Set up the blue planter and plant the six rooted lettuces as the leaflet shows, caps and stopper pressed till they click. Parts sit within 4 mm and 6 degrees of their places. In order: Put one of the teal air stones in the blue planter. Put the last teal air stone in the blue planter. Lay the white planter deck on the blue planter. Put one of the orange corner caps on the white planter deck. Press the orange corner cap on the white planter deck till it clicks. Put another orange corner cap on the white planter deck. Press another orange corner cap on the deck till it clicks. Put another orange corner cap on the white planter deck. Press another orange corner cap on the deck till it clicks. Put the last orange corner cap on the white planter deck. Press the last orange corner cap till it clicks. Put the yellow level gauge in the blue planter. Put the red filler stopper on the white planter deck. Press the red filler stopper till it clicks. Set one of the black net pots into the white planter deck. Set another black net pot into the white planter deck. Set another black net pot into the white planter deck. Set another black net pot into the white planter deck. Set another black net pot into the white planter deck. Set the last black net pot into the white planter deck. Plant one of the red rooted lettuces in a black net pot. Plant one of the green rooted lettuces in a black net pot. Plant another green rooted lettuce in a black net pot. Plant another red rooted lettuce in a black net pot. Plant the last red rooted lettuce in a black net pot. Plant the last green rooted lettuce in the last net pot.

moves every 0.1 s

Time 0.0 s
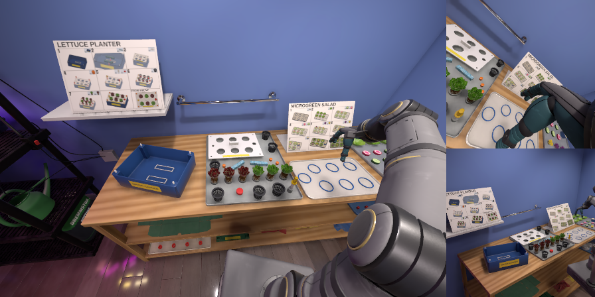C542 R607587348500600500518500598081t513490603i518589604m503590605e557548261 E511542

hold
E490505
E465518
E435534
E415545
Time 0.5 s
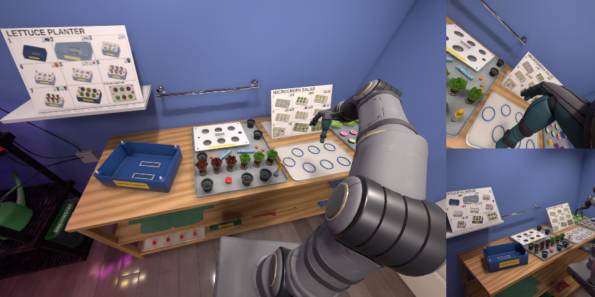C547 R587585364500600500503500600081t513490603i518589604m503590605e551546270 E502547

E416544
E439532
hold
hold
hold
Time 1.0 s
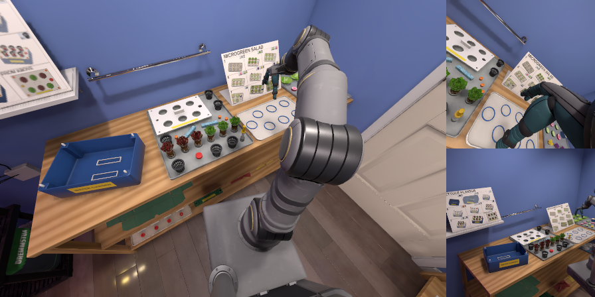C555 R551583382500600500477500597081t513490603i518589604m503590605e540543282 E487555

hold
hold
hold
hold
hold
Ri501500500
Ri502500500m501500500
Rm502500500
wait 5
R500497500
R500491501e500491500
R500483501e500483500
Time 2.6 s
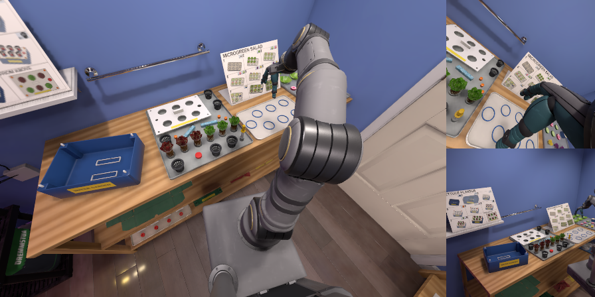C555 R550582382500600500477500597081t513490603i520589604m505590605e540543282 E487555

R501476501e500476500
R501471500e500476500
R500471500e500476500
R500474501e500476500
R500476501e500476500
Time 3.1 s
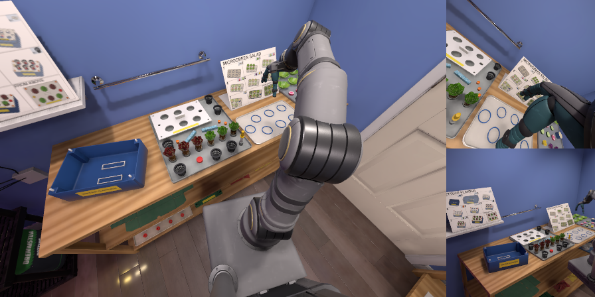C555 R550581382500600500477500597081t513490603i520589604m505590605e540543282 E487555

R501476501e500476500
R500476500e500476500
R500476500e500476500
R500476500e500476500
R500477501e500476500
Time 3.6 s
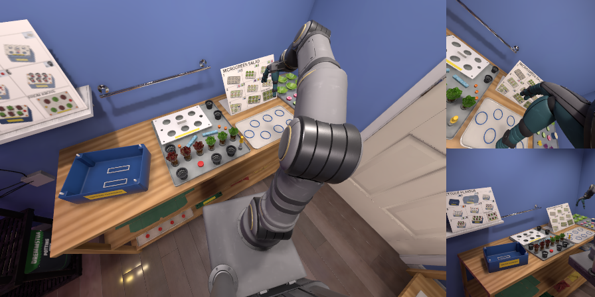C555 R550581382500600500477500597081t513490603i520589604m505590605e540543282 E487555

R500477501e500476500
R500481501e500476500
R501487500e500480499
hold
hold
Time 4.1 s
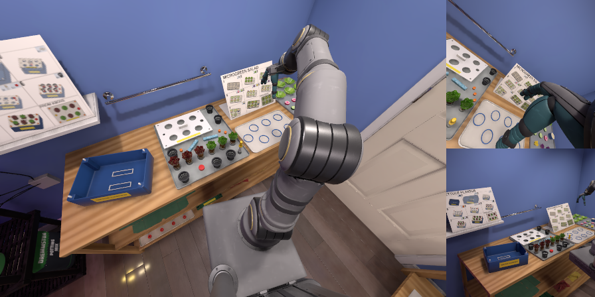C555 R550583382500600500477500597081t513490603i520589604m505590605e540543282 E487555

R500499501
hold
hold
hold
B502502503
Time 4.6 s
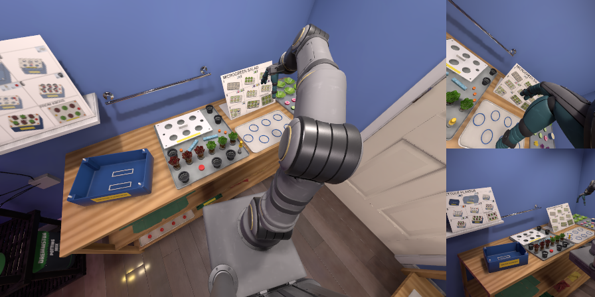C555 R550583382500600500477500597081t513490603i520589604m505590605e540543282 E487555

B507510513
B516522529
B525534545
B531543556
B532547561
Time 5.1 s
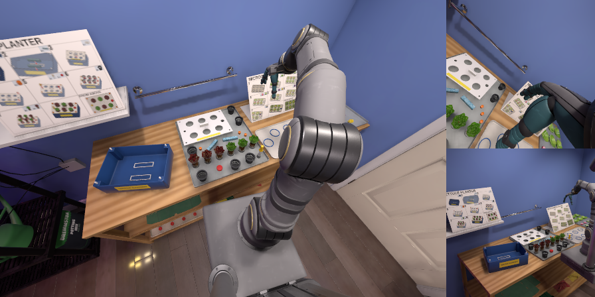C555 R550583382500600500477500597081t513490603i520589604m505590605e543543281 E487555

B531546560
B528540553
B522530540
B513517523
hold
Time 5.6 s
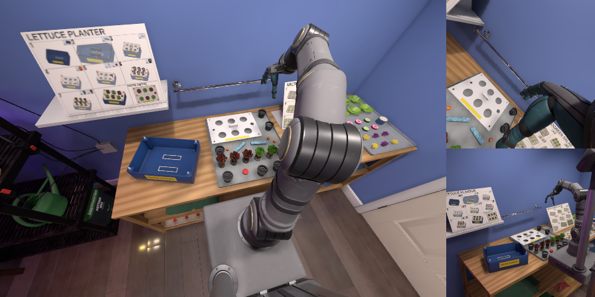C555 R551583382501600500477500597081t513490603i520589604m505590605e541543282 E487555

hold
hold
hold
hold
hold
hold
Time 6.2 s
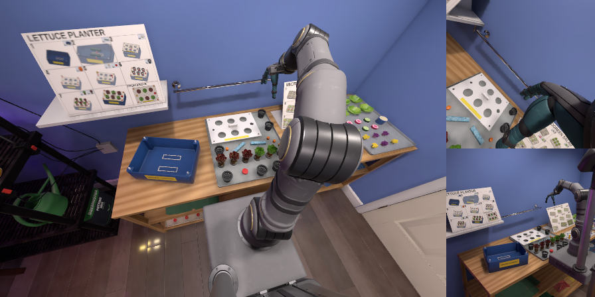C555 R550582382500600500477500597081t513490603i520589604m505590605e540543282 E487555

hold
R499502501499502501500
R497506503496504503500
R494511504493507505500
R492515506491511507500
R490520507489515508500
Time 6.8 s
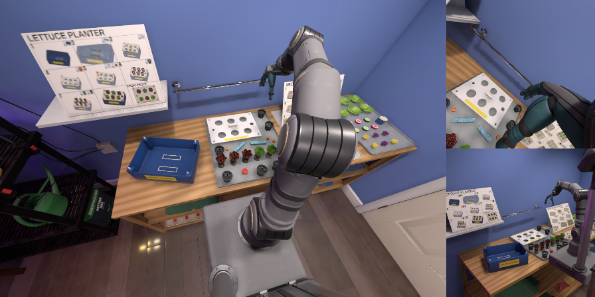C555 R548586383494600493485506599081t513490603i520589604m505590605e539544285 E487555

R488524508486519509500
R486529509483523509500
R484533510482527509500
R483536511481531508500
R483540511480534506500e497514531
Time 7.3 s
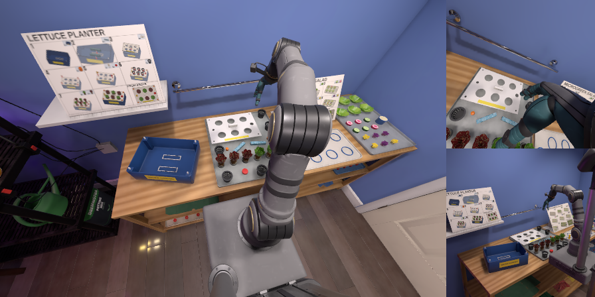C555 R541599387474593474520532593081t513490603i520589604m505590605e538548297 E487555

R484543510479538504500e497517533
R485546510480541501500e496519533
R485548509481543498500e492522532
R487549507483544495500e491524531
R489550505484545491500e490526530
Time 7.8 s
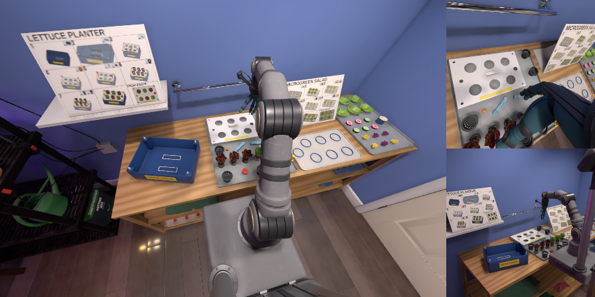C555 R533621391453583470567556549081t513490603i520589604m505590605e535557312 E487555

R491550503486545488500e490527528
R494550502489544485500e490528526
R496548499492542483500e490529523
R498545497494540481500e489529521
R499541496496537480500e489529518
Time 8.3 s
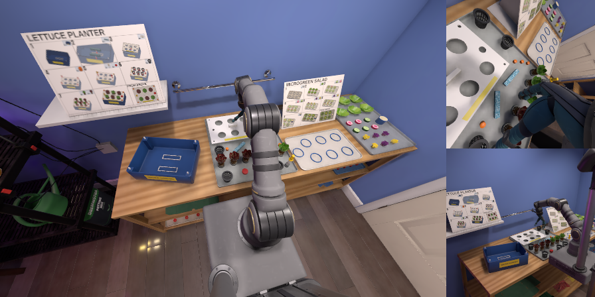C555 R530643391458590487590539482081t513490603i520589604m505590605e531570324 E487555

R500537495498533480500e490528516
R502533493499530480500e492526513
R503528493500526481500e493524511
R503524493501522483500e493520508
R502520494502518486500e494517506
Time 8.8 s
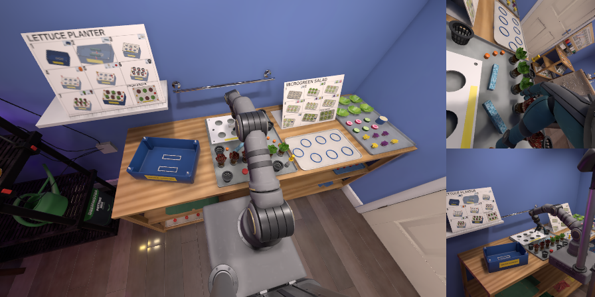C555 R532659389485599499580512441081t513490603i520589604m505590605e527582330 E487555

R502515495502514489500e495513504
R502510496501509492500e497510503
R501505498501505495500e498506503
hold
hold
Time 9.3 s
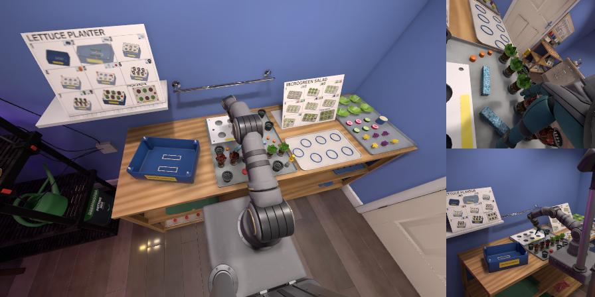C555 R533664388497600503571504430081t513490603i520589604m505590605e525586331 E487555

R501500500500500500500
hold
hold
hold
R500499500
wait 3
R501484500
R501467500t500502501i500495501m500497500
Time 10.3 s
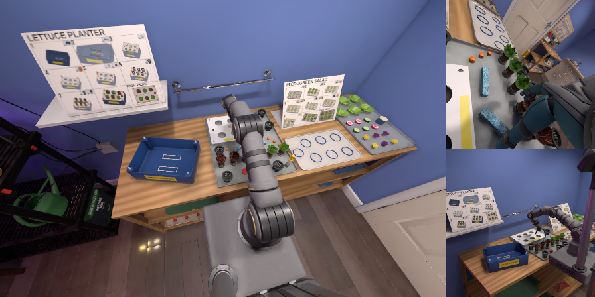C555 R533660388497600503571504430081t513490603i520589604m505590605e525585331 E487555

R501449501t500508501i500489501m500492500
R502447502t500512501i500486501m500488500
R502469502t500512501i500488500m500488500
R502501502i500489500m500488500
R502534502t500505499i500489500m500488500
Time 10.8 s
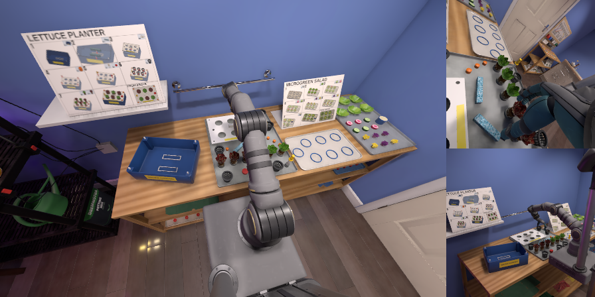C555 R533648389497600503571504430055t513504606i520570606m505573605e526579329 E487555

R501553501t500503498i500496500m500489500
R501562500t500507499i500495500m500495500
R500562500t500510500m500496500
R500553500t500503500i500496499
R500541500t500501500i500499500
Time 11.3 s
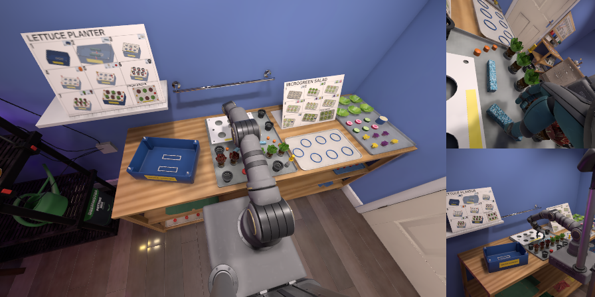C555 R533674389497600502571504430039t513512605i520563605m505564605e525593333 E487555

R501523500t500499500
R501510500t500508499i500497500m500496499
Rt500502500i501500500m500499500
Rt500504500i500499500m500499500
Rt500500501i500502500m500502500
Rt500501500
hold
